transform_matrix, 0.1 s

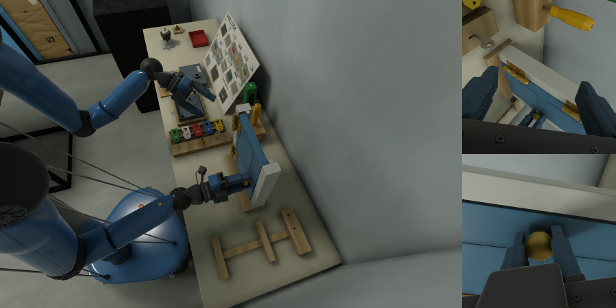R 499 -287 169, 95 -30 -1, -11 -32 -94, 31. L 543 37 213, 52 -67 -53, 46 -30 84, 94. Base. Camera 266 -491 862, 31 39 -86, 82 -58 3
right matrix: -0.279 -0.112 0.954 0.499 -0.898 -0.320 -0.301 -0.287 0.339 -0.941 -0.011 0.169; gripper: 0.031
left matrix: 0.719 0.460 0.521 0.543 0.678 -0.302 -0.670 0.037 -0.151 0.835 -0.529 0.213; gripper: 0.094
base: 0.000 0.000 0.000

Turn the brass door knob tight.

right matrix: -0.281 -0.111 0.953 0.499 -0.901 -0.313 -0.302 -0.287 0.332 -0.943 -0.012 0.170; gripper: 0.046
